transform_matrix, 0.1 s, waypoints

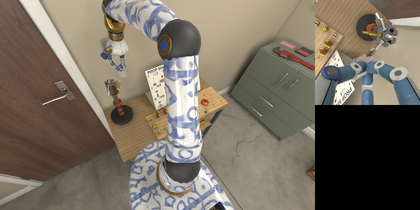R 570 20 425, 5 13 -99, 99 14 7, 0, tips 0 -9 146, 5 3 145, -7 4 146. Base. Head -29 54. Camera 4 116 867, 51 -28 -81, -48 -88 0
matrix: -0.149 0.988 0.048 0.570 0.981 0.142 0.131 0.020 0.123 0.067 -0.990 0.425; gripper: 0.000; thumb: 0.000 -0.009 0.146; index: 0.005 0.003 0.145; middle: -0.007 0.004 0.146
base: 0.000 0.000 0.000
head: -0.499 0.948

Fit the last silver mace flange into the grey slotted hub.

matrix: 0.154 0.985 0.080 0.597 0.981 -0.161 0.104 0.054 0.115 0.063 -0.991 0.413; thumb: 0.000 0.004 0.139; index: -0.008 -0.004 0.137; middle: 0.008 -0.008 0.135
base: -0.001 0.000 0.001
head: -0.498 0.946
